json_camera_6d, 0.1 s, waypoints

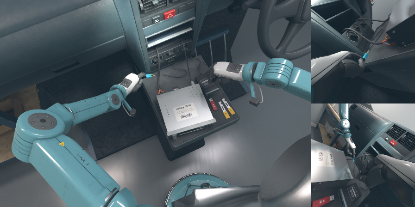R 207 -86 761, -20 22 95, -84 -54 -5, 0, tips 14 48 122, 22 49 125, 7 50 125. L -87 -74 910, 10 10 99, -41 91 -5, 0, tips 32 -78 95, 28 -110 121, 5 -40 64. Base. Camera 804, -7 -37 -93
{"right": {"position": [0.207, -0.086, 0.761], "rotation": [-0.500, 0.815, -0.292, -0.842, -0.536, -0.055], "gripper": 0.000, "thumb": [0.014, 0.048, 0.122], "index": [0.022, 0.049, 0.125], "middle": [0.007, 0.050, 0.125]}, "left": {"position": [-0.087, -0.074, 0.910], "rotation": [0.907, 0.399, -0.136, -0.409, 0.911, -0.051], "gripper": 0.000, "thumb": [0.032, -0.078, 0.095], "index": [0.028, -0.110, 0.121], "middle": [0.005, -0.040, 0.064]}, "base": [0.000, 0.000, 0.000]}

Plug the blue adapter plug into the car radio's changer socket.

{"right": {"position": [0.207, -0.086, 0.761], "rotation": [-0.500, 0.815, -0.292, -0.842, -0.536, -0.055], "gripper": 0.000, "thumb": [0.019, 0.072, 0.109], "index": [0.019, 0.029, 0.115], "middle": [0.005, 0.040, 0.119]}, "left": {"position": [-0.084, -0.071, 0.908], "rotation": [0.906, 0.400, -0.136, -0.410, 0.911, -0.052], "gripper": 0.000, "thumb": [0.032, -0.078, 0.095], "index": [0.029, -0.110, 0.121], "middle": [0.005, -0.040, 0.064]}, "base": [0.000, 0.000, 0.000]}
